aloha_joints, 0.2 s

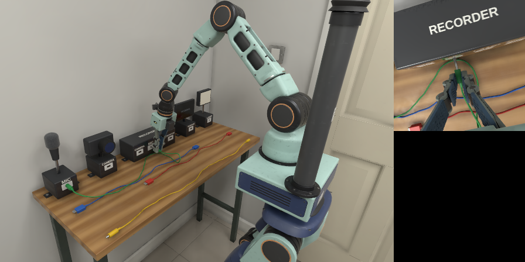R joints 6 42 14 108 -31 20 31, 567 43 58, 24 0 -97, 1 -100 0, 12. Torso joints 388. Base. Camera -203 752 622, 56 -72 -42, -77 -63 4
[0.111, 0.734, 0.253, 1.881, -0.547, 0.349, 0.541, 0.09, 0.388, 0.000, 0.000, 0.000]

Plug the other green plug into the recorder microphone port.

[0.116, 0.743, 0.257, 1.862, -0.545, 0.356, 0.534, 0.00, 0.388, 0.000, 0.000, 0.000]
